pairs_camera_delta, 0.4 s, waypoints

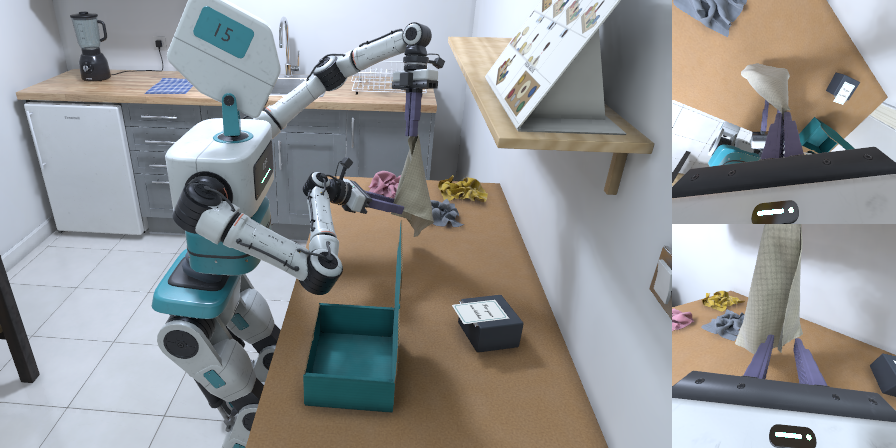R 173 -52 1578, 87 19 45, 34 44 -83, 38. L 211 -257 1518, -4 98 17, 64 16 -75, 3. Base. Camera 1673, 0 -88 -47

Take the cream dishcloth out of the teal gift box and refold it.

R: position x=+0 y=+0 z=+0 grip=-38 | L: position x=+0 y=+0 z=+0 grip=+2 | base forward=+0 left=+0 turn_left=+0.0
